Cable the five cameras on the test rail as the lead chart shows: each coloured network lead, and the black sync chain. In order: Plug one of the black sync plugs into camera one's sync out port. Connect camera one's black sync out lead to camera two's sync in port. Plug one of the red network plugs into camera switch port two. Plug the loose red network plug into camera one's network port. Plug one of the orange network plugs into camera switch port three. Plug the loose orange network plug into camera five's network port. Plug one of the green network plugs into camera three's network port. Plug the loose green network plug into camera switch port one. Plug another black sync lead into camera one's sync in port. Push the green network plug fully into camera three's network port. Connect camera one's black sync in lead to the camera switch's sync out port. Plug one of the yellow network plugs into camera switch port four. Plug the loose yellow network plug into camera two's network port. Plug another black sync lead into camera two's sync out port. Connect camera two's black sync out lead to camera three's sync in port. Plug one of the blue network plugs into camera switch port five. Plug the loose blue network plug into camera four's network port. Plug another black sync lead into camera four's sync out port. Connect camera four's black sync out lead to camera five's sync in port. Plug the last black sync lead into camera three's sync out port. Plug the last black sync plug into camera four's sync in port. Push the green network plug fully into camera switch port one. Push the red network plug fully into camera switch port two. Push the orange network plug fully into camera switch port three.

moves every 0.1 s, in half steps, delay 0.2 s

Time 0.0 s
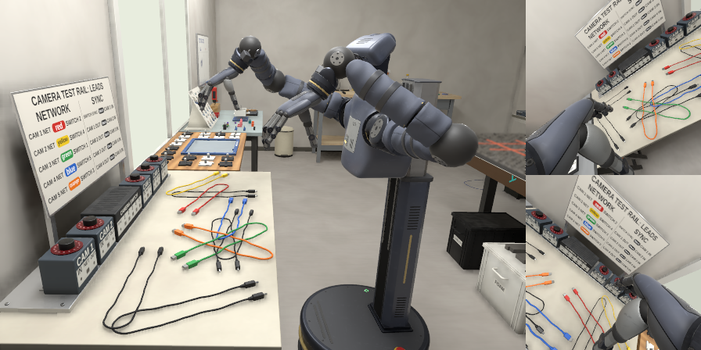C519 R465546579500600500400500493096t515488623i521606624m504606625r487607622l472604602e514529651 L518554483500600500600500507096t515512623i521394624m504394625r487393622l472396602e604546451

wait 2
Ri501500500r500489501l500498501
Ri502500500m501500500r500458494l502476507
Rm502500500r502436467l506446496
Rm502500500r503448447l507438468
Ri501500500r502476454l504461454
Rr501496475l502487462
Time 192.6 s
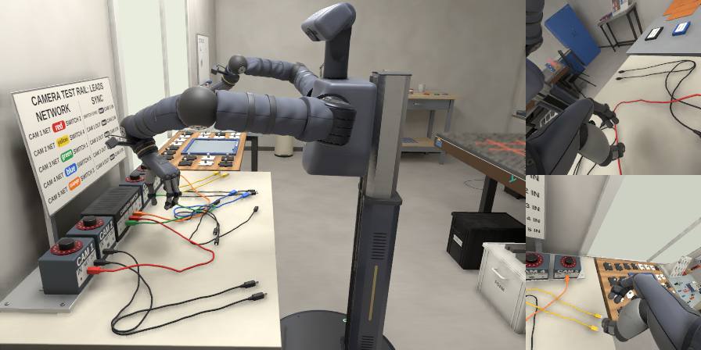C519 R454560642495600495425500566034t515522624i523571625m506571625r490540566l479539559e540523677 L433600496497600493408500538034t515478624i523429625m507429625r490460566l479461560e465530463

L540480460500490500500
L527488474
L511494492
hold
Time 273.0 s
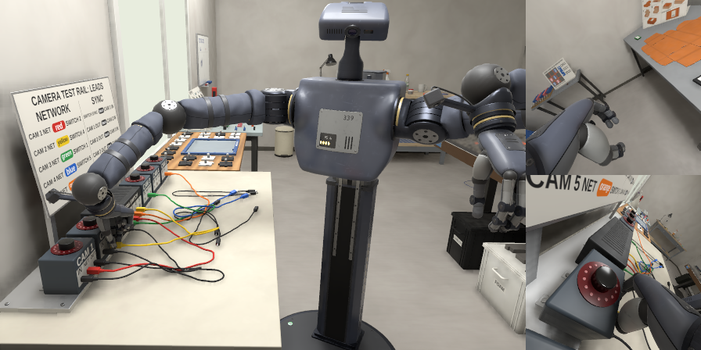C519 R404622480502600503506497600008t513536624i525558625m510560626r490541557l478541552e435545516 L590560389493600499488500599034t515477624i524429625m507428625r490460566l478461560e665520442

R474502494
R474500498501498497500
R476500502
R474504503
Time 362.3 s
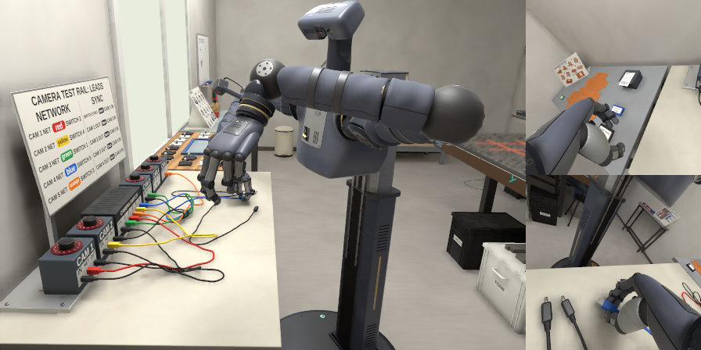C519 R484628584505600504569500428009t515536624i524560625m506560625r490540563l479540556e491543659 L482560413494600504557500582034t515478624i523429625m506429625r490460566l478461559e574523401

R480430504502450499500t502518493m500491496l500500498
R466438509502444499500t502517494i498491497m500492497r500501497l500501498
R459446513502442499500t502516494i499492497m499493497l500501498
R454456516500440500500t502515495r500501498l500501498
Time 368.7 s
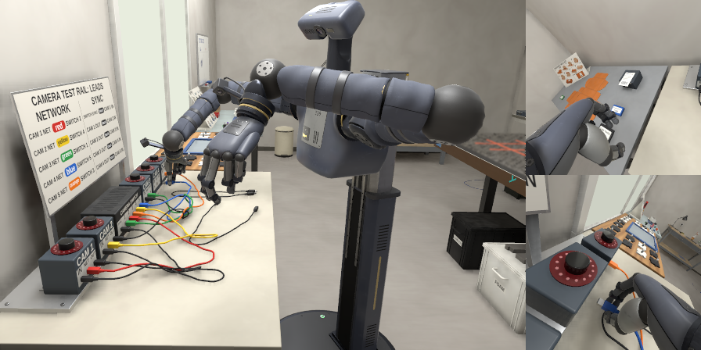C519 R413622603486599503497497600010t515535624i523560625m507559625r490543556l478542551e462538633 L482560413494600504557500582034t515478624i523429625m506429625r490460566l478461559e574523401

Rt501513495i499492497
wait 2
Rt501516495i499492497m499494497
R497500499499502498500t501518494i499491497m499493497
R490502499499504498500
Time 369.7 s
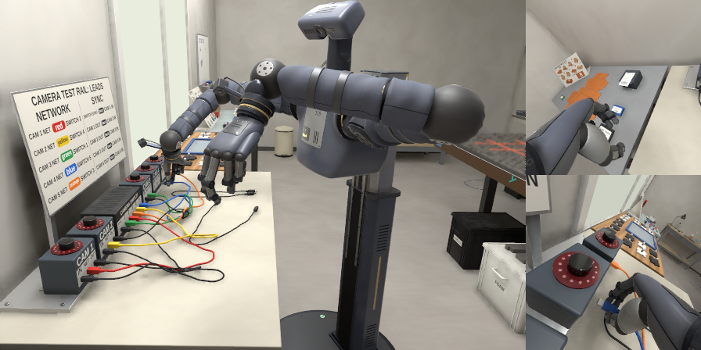C519 R412622603487599503499497600010t514535624i524559625m506559625r490543556l478542551e462539632 L482560413494600504557500582034t515478624i523429625m506429625r490460566l478461559e574523401

R487500500
R487500500
R488500499t501515495i499492497m500494497
Rt501514495
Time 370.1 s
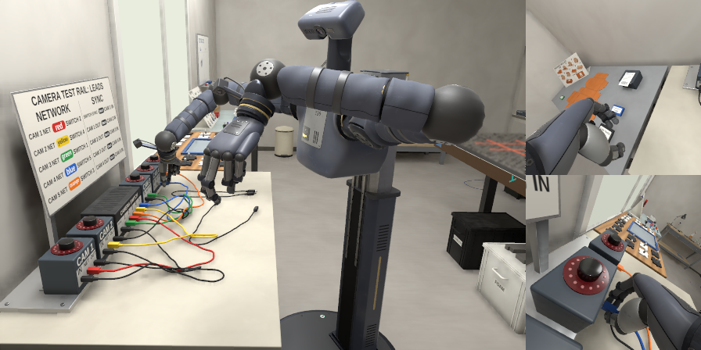C519 R408622603488599503499497600010t515535624i524560625m506559625r490543556l478542551e460539630 L482560413494600504557500582034t515478624i523429625m506429625r490460566l478461559e574523401

Ri499493498
Rt502513496m500495498
Rt502514496
Rt502515495m500494497
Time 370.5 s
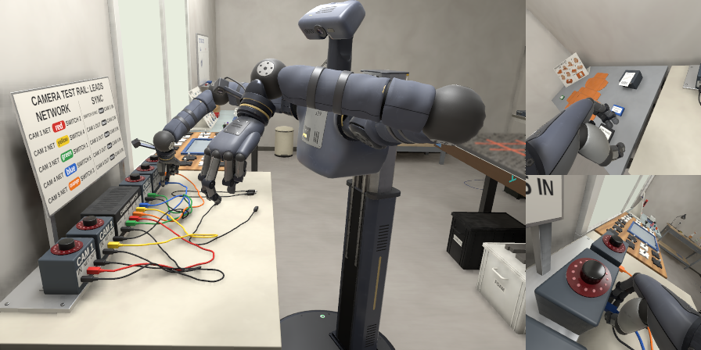C519 R407622603488599503500497600010t514534624i524559625m506559625r490543556l478542551e460539629 L483560413494600504557501582034t515478624i523429625m506429625r490460566l478461559e574523401

R496500500t502516495i498492497m500493497
R492500498498502501500t504527488i497486494m499488494r500500501
R486502496498504501500t506535482i497482491m499484491
R481502494500504500500t506536482i497482492
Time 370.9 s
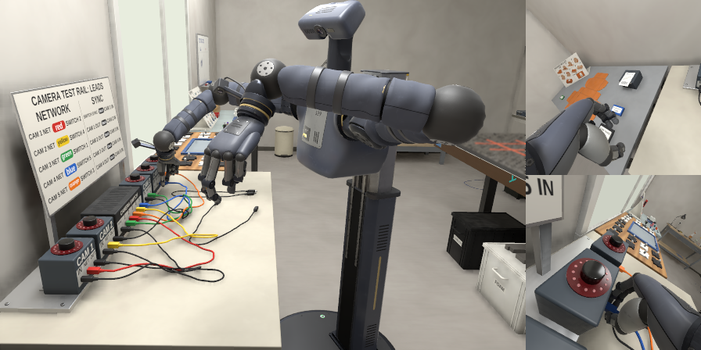C519 R407622603488599503500497600010t514534624i523559625m507559625r490543556l478542551e460539629 L483560413494600504557501582034t515478624i523429625m506429625r490460566l478461559e574523401

R480502493500504500500i497481492m499483491r499501500
R476500490
R476502490499500503500t508535482
R476502490t507536481i499482492r500500499
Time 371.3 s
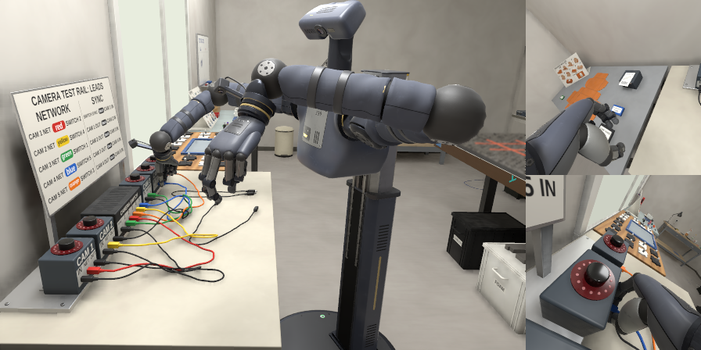C519 R405623603489599503504497600008t513536624i522559625m510559625r490543556l478542551e459540627 L483560413494600504557501582034t515478624i523429625m506429625r490460566l478461559e574523401

R477502487
L496502497
hold
hold
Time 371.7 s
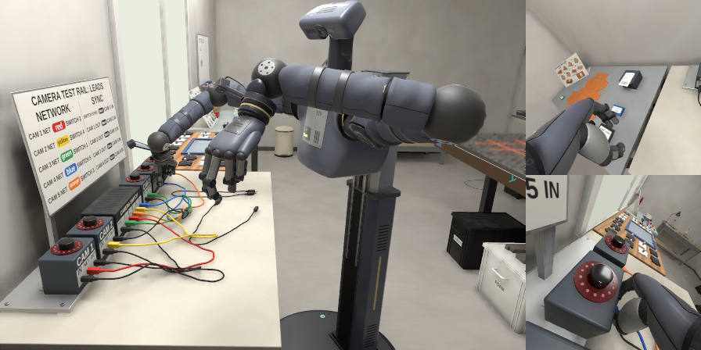C519 R404623603489599504505497600008t512537623i524559625m511560625r490543556l478542551e458540625 L483559413493600504557501582034t515478624i523429625m506429625r490460566l478461559e574523401

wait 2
R483500489t507533484i496483493
R493498495t503517494i498492497m497491496
R503496501t500499500i501500500m500499500 L492504498
R505490502498498501500t500498500i501501500m501501500
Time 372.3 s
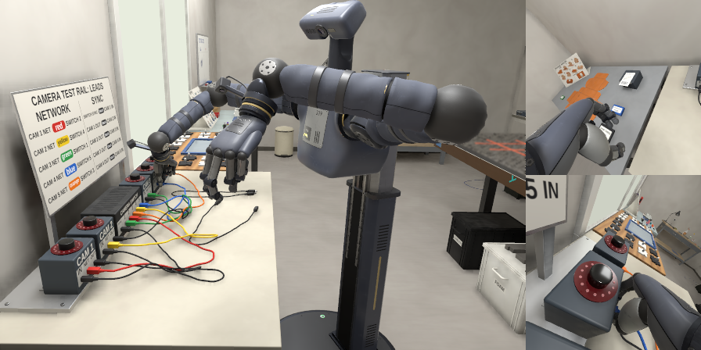C519 R404623603488599504505497600008t512537623i523560625m510560625r490543556l478542551e458541625 L483559413493600504557501582034t515478624i523429625m506429625r490460566l478461559e575523401

R504484500t500498500i501503500m501503500
R504474500t500497499i500504499m501503499
R508464502t501491500i500509500m500508499r500498502l500499502 L501500502
R522454502t502489501i500509501m498509500r500499504l501498503
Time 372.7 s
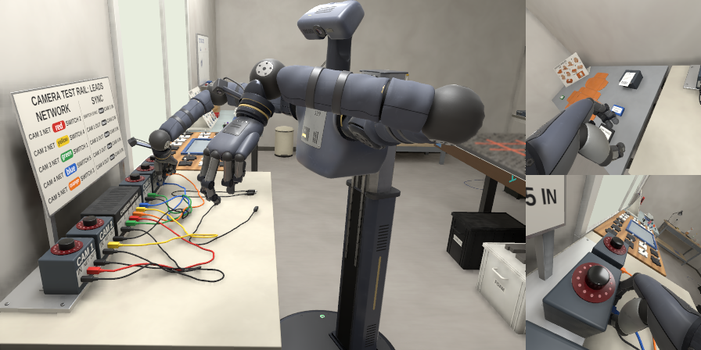C519 R405621603487599503504498600014t512534623i525562625m511563626r490543556l478542551e459539628 L482560413494600504557500582034t515478624i523429625m506429625r490460566l478461559e575523401

R539444497i499506501m496506500r500497505l501498505
R569440485500500496500r500499506l500499503
R590440469499500494500t501498500m497500500r500500504l500500502
R592446452496500493500t501499500r500501504l500500502e511478512 L504498498
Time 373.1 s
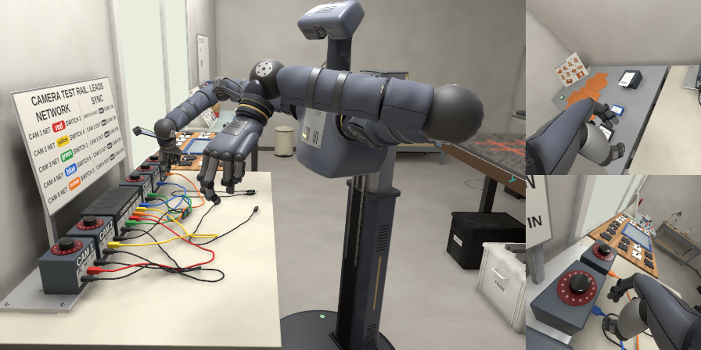C519 R411610603487599503504498600033t514524624i524571626m509571625r490541560l479540555e462535633 L482560413494600504557500582034t515478624i523429625m506429625r490460566l478461559e574522401

R586454445495500491500r500500502e501478497
R574462447r500500502e494468485
R559470457l500500502e492468481
R535482477r500500501
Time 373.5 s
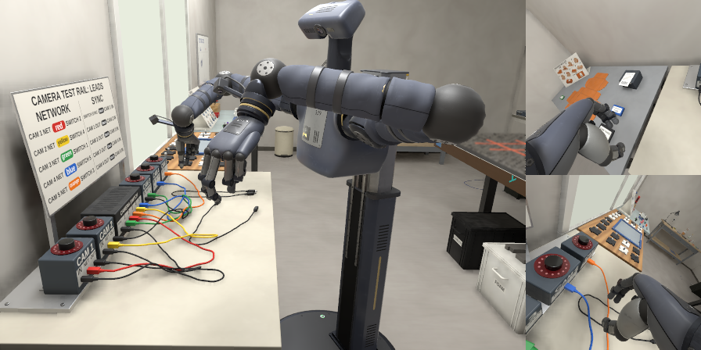C519 R431599593492600500503500600034t515523624i524571625m506571625r490541565l478539557e465531636 L483560413494600504557500582034t515478624i523429625m506429625r490460566l478461559e574522401

R512494493
Rl501500501
hold
B500500499
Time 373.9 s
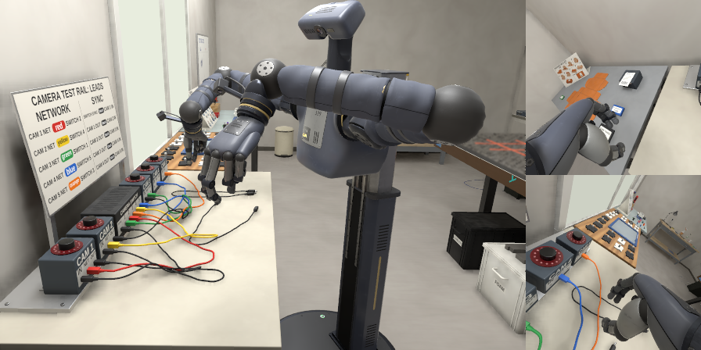C519 R437596589492600500503500600034t515522624i524571625m506571625r490541566l478539559e465527634 L483560413494600504557501582034t515478624i523429625m506429625r490460566l478461559e574522401

B500500491
B500500475
L499500503 B500500458
R500502504 L496500505 B500500444
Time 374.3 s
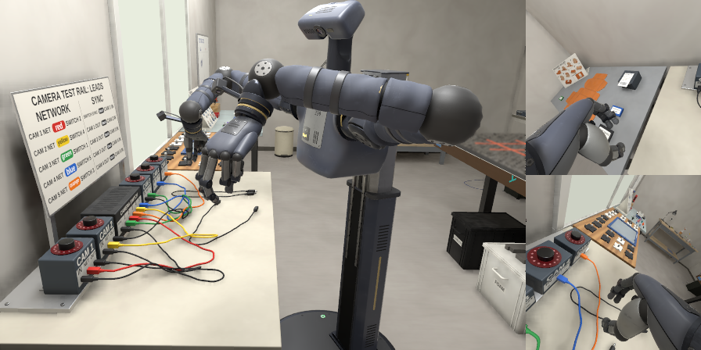C519 R437596590493600500505500600034t515522624i524571625m506571625r490541566l479539559e465527635 L480560414494600504558500581034t515478624i523429625m506429625r490460566l478461559e573523401

R501502506 L496498505 B500500436
B500500433
L501500502 B500500436
B500500444
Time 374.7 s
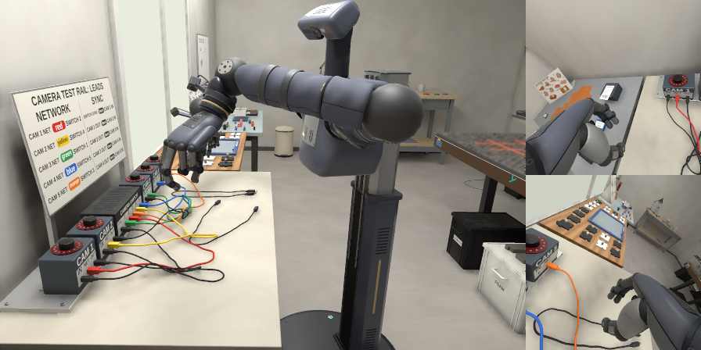C519 R448596612493600501522500598034t515522624i524571625m506571625r490541566l479539559e481527650 L460560431495600505571500570034t515478624i523429625m506429625r490460566l478461559e552522402

L502500499 B500500456
R499498498 B500500472
L503500496
R497498495 L503500494
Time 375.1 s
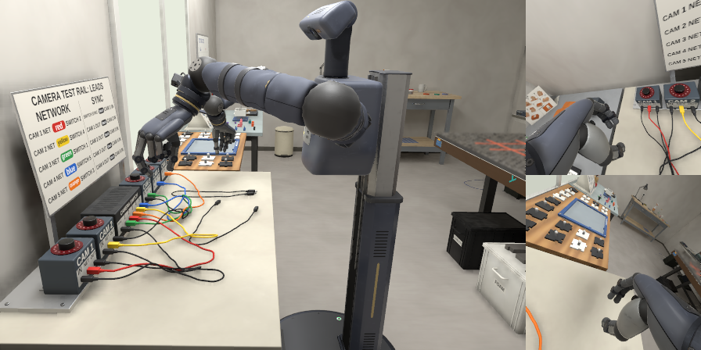C519 R461596630493600502537500593034t515522624i524571625m506571625r490541566l479539559e501527663 L444560450496600505581500558034t515478624i523429625m506429625r490460566l479461559e528522406

L502500495
hold
hold
hold
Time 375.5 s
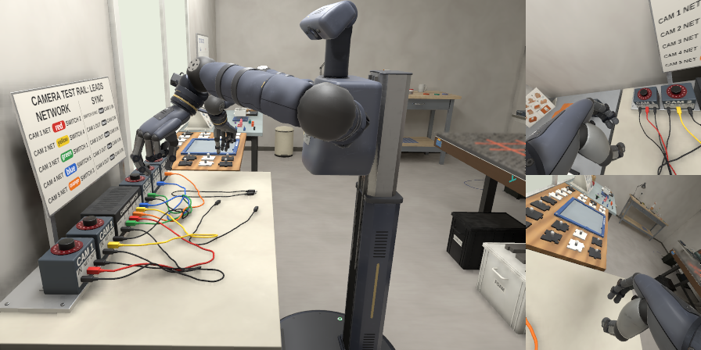C519 R461596630493600503538500593034t515522624i524571625m506571625r490541566l479539559e503527664 L444560450495600506582500558034t515478624i523429625m506429625r490460566l479461559e526523407

hold
R502500499
hold
hold
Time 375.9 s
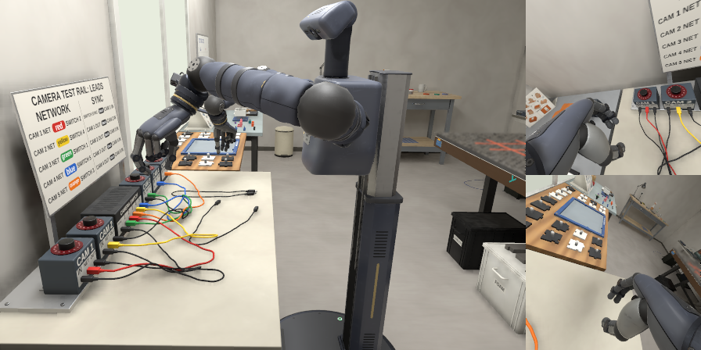C519 R461596630493600502538500593034t515522624i524571625m506571625r490541566l479539559e503527663 L444560450495600506582501558034t515478624i523429625m506429625r490460566l478461559e526523407

R517510484500506500500
R532518467500516500500
R535518463500534500500e475490479
R530516468500550500500e474490478
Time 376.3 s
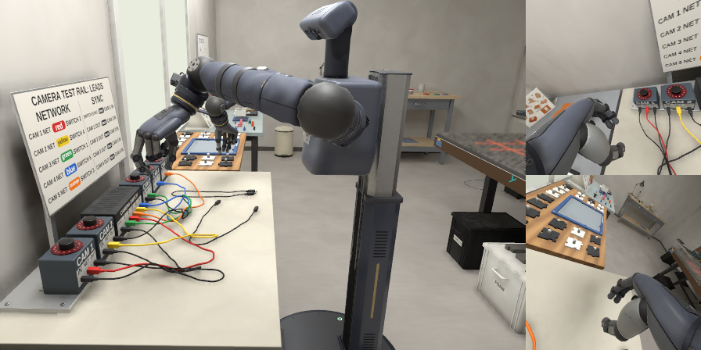C519 R463597628493600503541500591034t515522624i524571625m506571625r490541566l479539559e502527663 L444560450495600506582501558034t515478624i523429625m506429625r490460566l478461559e526523407

R528514471500560500500e480500484
R527516474499564498500e485512490
R523514476497566499500e494512497
R523514476498566501500
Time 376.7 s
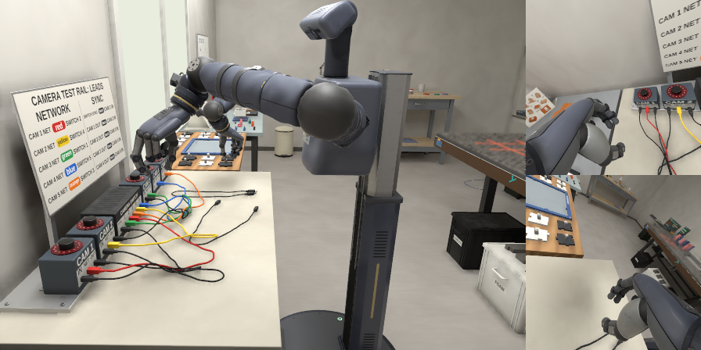C519 R470601621495600506571500570034t515522624i524571625m506571625r490541566l479539559e497526659 L444560450495600506582500558034t515478624i523429625m506429625r490460566l478461559e526522407

R522512477500566500500
R523512479499564498500
R521512480497564499500
R521512480498566501500
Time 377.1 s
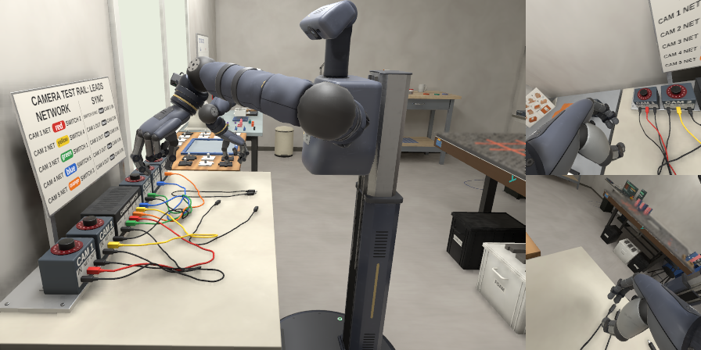C519 R475604616498600507596500528034t515522624i524571625m506571625r490541566l479539559e497529659 L444560450495600506582500558034t515478624i523429625m506429625r490460566l478461559e526522407

R521512480500566500500
R523510479500564500500
R522510477498564501500
R523512479498566501500
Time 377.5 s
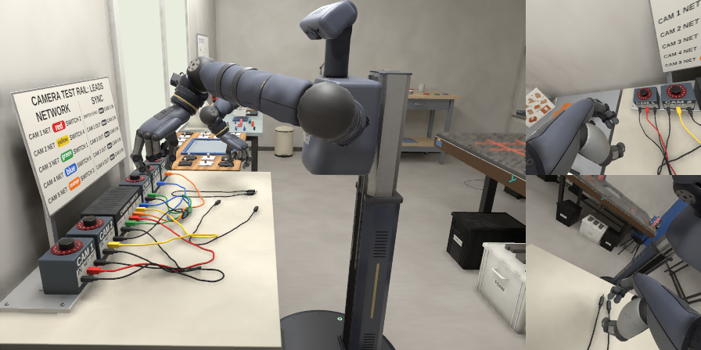C519 R480606611501600507598500479034t515522624i524571625m506571625r490541566l479539559e501533663 L444560450495600506582500558034t515478624i523429625m506429625r490460566l478461559e526522407

R523514479500566500500
R523516479499564498500
R523518479498564501500
R523522479498562501500
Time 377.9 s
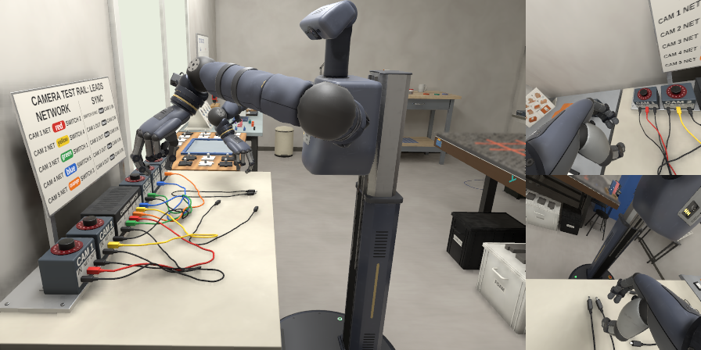C519 R485610606505600506573500431034t515522624i524571625m506571625r490541566l479539559e513536671 L444560450495600506582500558034t515478624i523429625m506429625r490460566l479461559e526522407

R520526482498558501500
R514532488500550500500
R508540493500532500500
R503546496498514501500
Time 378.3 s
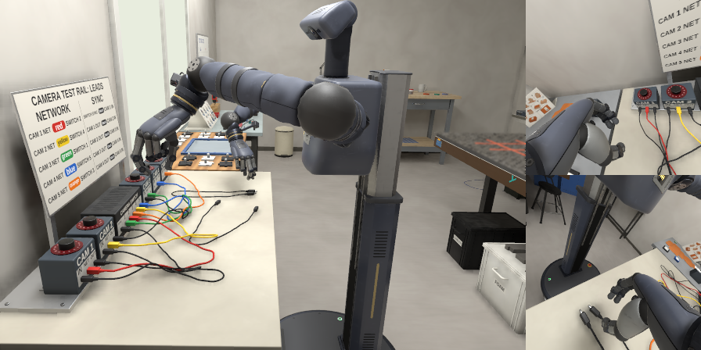C519 R489614602506600503541500409034t515522624i524571625m506571625r490541566l479539559e522539675 L444560450495600506582500558034t515478624i523429625m506429625r490460566l479461559e526522407

R500540500e490504499
R500528500e489500497
R500514500
R501506502500500500500
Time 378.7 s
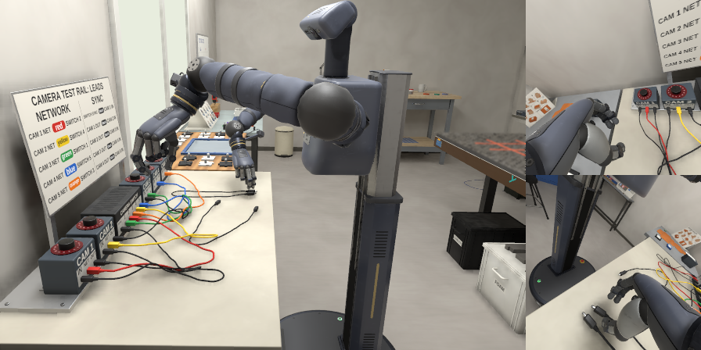C519 R490623602507600502531500405034t515522624i524571625m506571625r490541566l479539559e523541675 L444560450495600506582500558034t515478624i523429625m506429625r490460566l478461559e526523407

R500500500
hold
R500500500500502500500t500504500i500495500m500496500
R502508499500506500500t500505500
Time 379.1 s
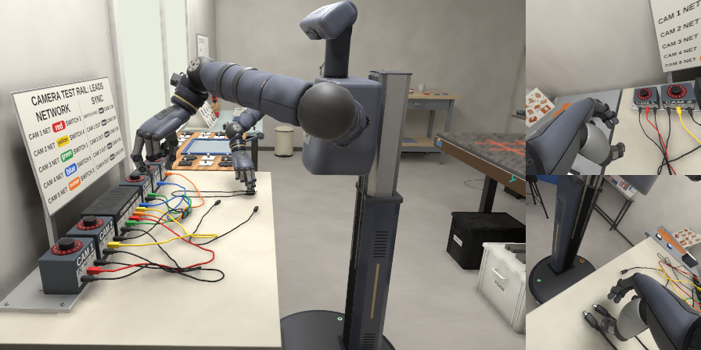C519 R490624602507600502531500405034t515522624i524571625m506571625r490541566l479539559e522541675 L444560450495600506582501558034t515478624i523429625m506429625r490460566l478461559e526523407

R505516497500510500500i500495500m500495500
R505520497500508500500t500504500i500497500m500496500
R503522501t500503499i500497499m500498499
R500520500t501512497i499493498m500495498r500500498l500500498
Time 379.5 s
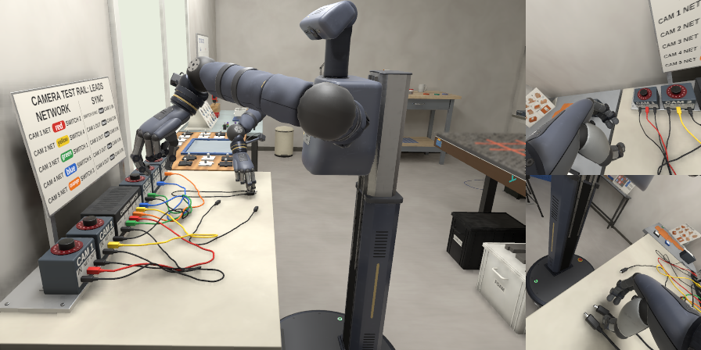C519 R490627601507600502526500404024t515527624i524566626m506567625r490541566l479539559e523542675 L444560450495600506582500558034t515478624i523429625m506429625r490460566l478461559e526523407

R500516500t500502500i500498500m500499500r500499500l500499500
R500512500t501508498i499496499m500496499r500500498l500500499
R500510500t501512496i499494498m499493498r500500497l500500497
Rt500496501i500503501m500501501r500500501l500500501
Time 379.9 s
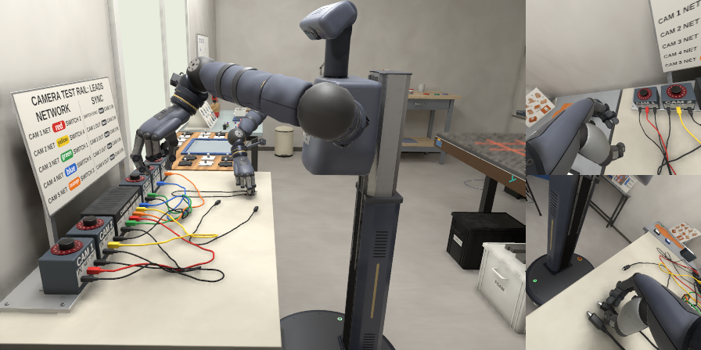C519 R490630601507600502526500403014t515534623i523561625m506563624r490540565l479539559e522543674 L444560450495600506582500558034t515478624i523429625m506429625r490460566l478461559e526523407

R500502500t499492502
Rt499491503i501505502m501504502r500500502l500500502
Rt499496501m500504501r500500501l500500501
Rt500498501i501502500m500504502
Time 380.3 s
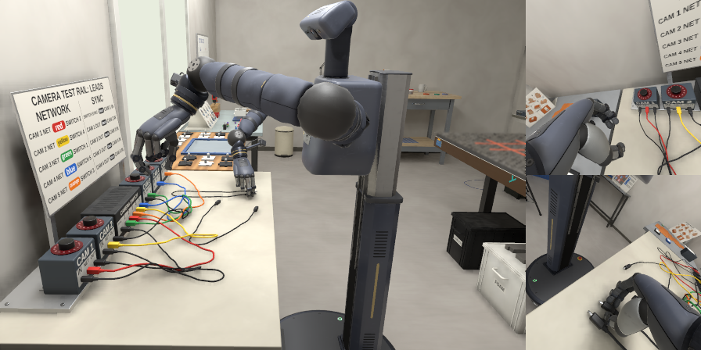C519 R490631601507600502526500403016t515531624i523563625m506562624r490540566l478539559e521543674 L444560450495600506582501558034t515478624i523429625m506429625r490460566l479461559e526523407

hold
Rt500501500i500499499
Rt500506500i500495500m500496501
hold
Rt500506500i500496500m500495500
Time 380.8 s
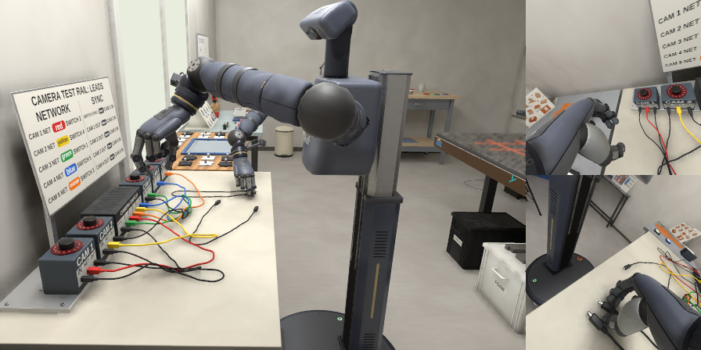C519 R490631601507600502526500403019t515530625i524564625m506563625r490540566l478539560e521543674 L444560450495600506582500558034t515478624i523429625m506429625r490460566l478461559e526523407

Rt501508498i499496499m500496499l501500500
Rt502518493i498491497m500492496r500500497l501501497
Rt502519493i498491497m499492496
R499488503t501517494i498490497m499492497r500500497
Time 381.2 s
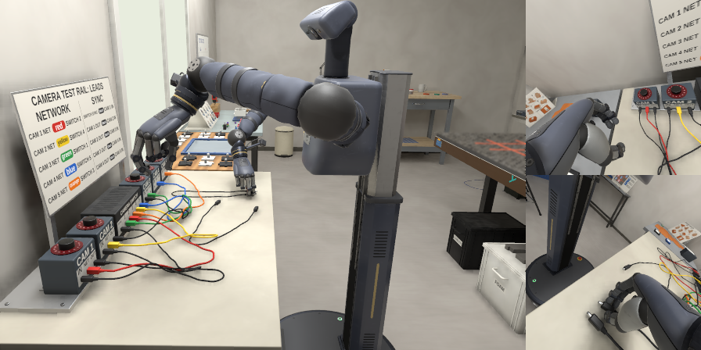C519 R490631601507600501526500403009t515536625i524560625m506560625r490540566l479539560e521543674 L444560450495600506582500558034t515478624i523429625m506429625r490460566l479461559e526523407

R501466502t501517494m499491497r500500497l501500498
R500446500500488500500r500500497l501500498
R500434500500470500500t502517494l500500498
R493430499500456500500t502515495i499492497m500493497r500500497l500500498
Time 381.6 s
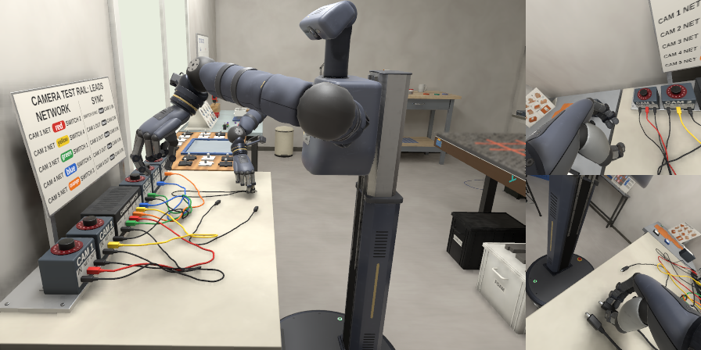C519 R490627601507600502527500404007t515537624i523559625m506559625r490540562l479540556e523542675 L444560450495600506582500558034t515478624i523429625m506429625r490460566l478461559e526523407

R482434501502448499500t501513495i499493497m500494497l500500498
R470440503502442499500t501512496r500501497l500501498
R462448505500440500500t501511496i499494498m500495498l500501498
R458456507500440500500t501512496
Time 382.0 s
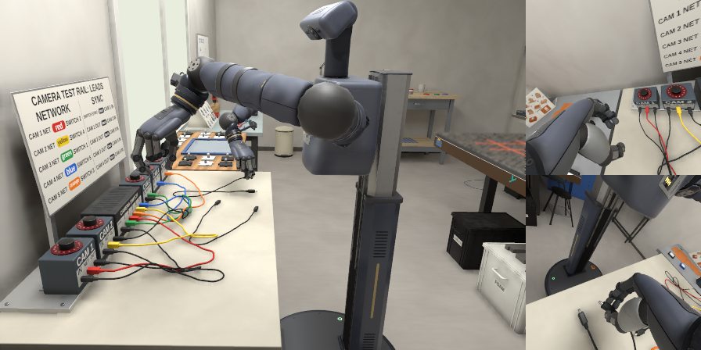C519 R488612602505600504557500418008t515536624i523559625m506559625r490540559l479540553e519539673 L444560450495600506582501558034t515478624i523429625m506429625r490460566l479461559e526523407

R456464508502440499500t501514495m500494497r499501499l500501499
R452474508502438499500i499493498l500501499e432476455
R449480507502438499500r500501499
R447486508502438499500r500501499
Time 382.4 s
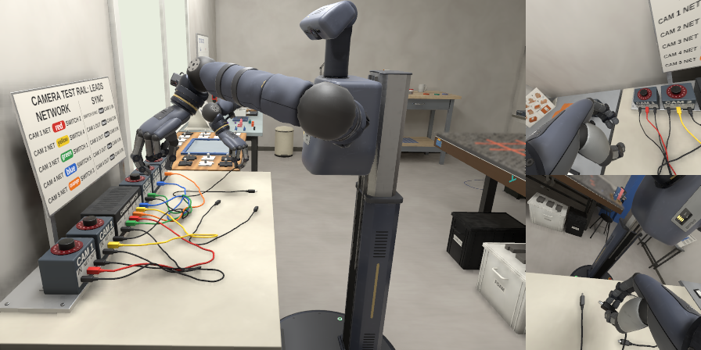C519 R479603603503600506587500451008t515536624i523559625m507559625r490541557l478541552e505535666 L444560450495600506582501558034t515478624i523429625m506429625r490460566l478461559e526523407

R447490508500438500500
R447494508500440500500
R448496510501440502500
R448500510501438502500e463488456
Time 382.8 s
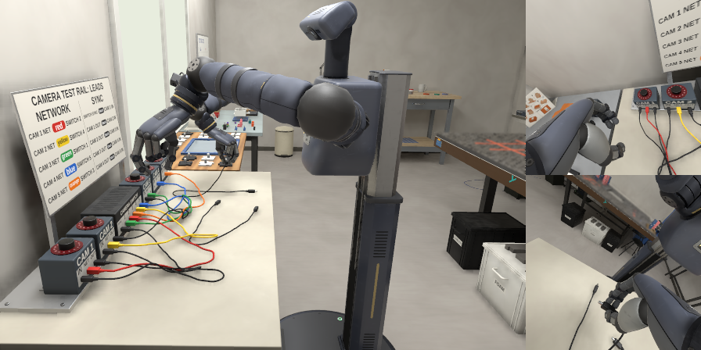C519 R467600605501600506600500496008t515536624i523559625m507559625r490542556l478542551e492532656 L444560450495600506582501558034t515478624i523429625m506429625r490460566l478461559e526523407

R447500508501438502500e465472453
R447500508501438502500e473470458
R448502510501438502500
R447506511500438500500
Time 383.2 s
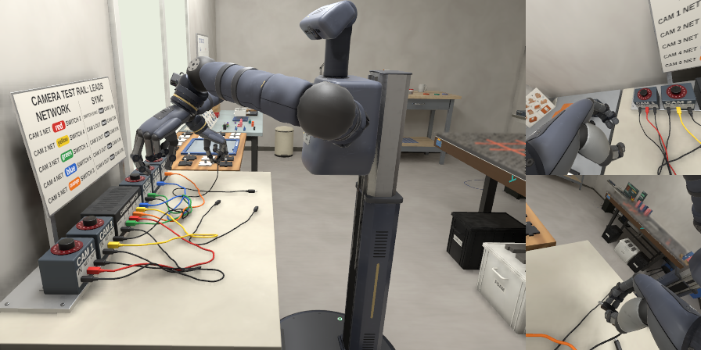C519 R455600607497600506591500540008t515536624i523559625m507559625r490542556l478542551e484529646 L444560450495600506582501558034t515478624i523429625m506429625r490460566l479461559e526522407

R445510512500438500500
R444514510501438502500
R444518510501440502500
R446526509501440502500
